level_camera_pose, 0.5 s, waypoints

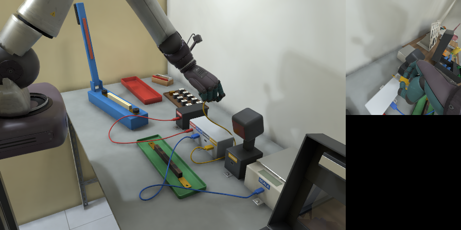R 128 392 871, 22 95 24, 75 0 -66, 3, tips 18 35 107, 18 60 108, 6 45 63, -10 43 57, -22 42 52. Base. Camera 583, 0 46 89, 100 0 0
R532598468522595524575500434003t500500500i500500500m500500500r500500500l500500500 B500500500

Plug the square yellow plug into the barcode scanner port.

R515604435529595514547499412001t503525483i505478484m500500499r499500499l500500499
